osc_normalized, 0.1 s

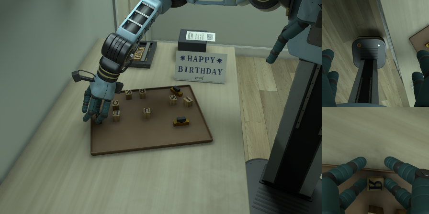R 462 -597 37, 28 -31 -91, -73 -69 1, 24, tips 19 -20 131, 19 20 131, -19 20 131, -19 -21 131. L 404 -80 326, 0 0 -100, 0 -100 0, 112, tips 19 66 131, 19 -66 131, -19 -66 131, -19 66 131. Base. Camera 1010 -82 629, -70 -37 -61, -47 88 1

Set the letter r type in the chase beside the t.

[0.000, 0.000, 0.000, 0.000, 0.000, 0.000, 0.90, 0.000, 0.033, -0.013, 0.000, -0.048, -0.019, 0.000, -0.052, -0.019, 0.000, 0.052, -0.019, 0.000, 0.000, 0.000, 0.000, 0.000, 0.000, -1.00, 0.000, 0.000, 0.000, 0.000, 0.000, 0.000, 0.000, 0.000, 0.000, 0.000, 0.000, 0.000, 0.000, 0.000, 0.000]
